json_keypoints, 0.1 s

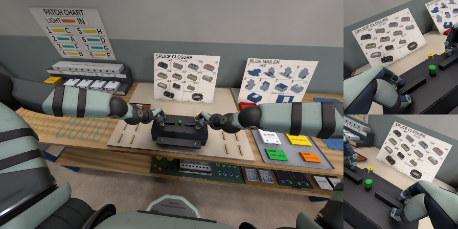R 482 -78 120, 0 45 -89, 100 -1 -1, 10, tips 13 24 104, 13 55 105, 6 37 62, -8 34 54. L 482 83 121, 0 -45 -89, -100 1 -1, 14, tips 13 -21 104, 13 -59 105, 5 -36 62, -9 -34 55. Base. Head 6 49. Camera 132 8 585, 65 7 -75, 10 -99 0
{"right": {"points": [481.9, -132.3, 226.7, 466.8, -78.2, 119.6, 496.5, -78.5, 119.4], "thumb": [12.9, 23.6, 103.9], "index": [13.0, 55.2, 104.7], "middle": [5.5, 36.7, 61.5], "ring": [-8.4, 33.8, 54.5]}, "left": {"points": [482.1, 136.5, 228.2, 465.4, 82.7, 120.9, 499.4, 82.4, 121.1], "thumb": [12.7, -20.8, 104.5], "index": [13.0, -58.6, 104.9], "middle": [5.1, -36.2, 61.7], "ring": [-8.8, -33.7, 55.4]}, "base": [0.0, 0.0, 0.000], "head": [0.103, 0.851]}

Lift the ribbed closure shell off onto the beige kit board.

{"right": {"points": [482.0, -132.3, 226.9, 467.5, -78.1, 119.9, 496.0, -78.4, 119.7], "thumb": [12.9, 19.6, 104.9], "index": [13.0, 59.2, 105.7], "middle": [5.5, 36.7, 62.6], "ring": [-8.4, 33.8, 55.5]}, "left": {"points": [482.2, 136.5, 227.9, 466.8, 82.6, 120.6, 498.3, 82.4, 120.8], "thumb": [12.7, -19.8, 104.5], "index": [13.0, -58.6, 105.9], "middle": [5.1, -36.2, 62.7], "ring": [-7.8, -33.7, 55.4]}, "base": [0.1, 0.0, 0.000]}
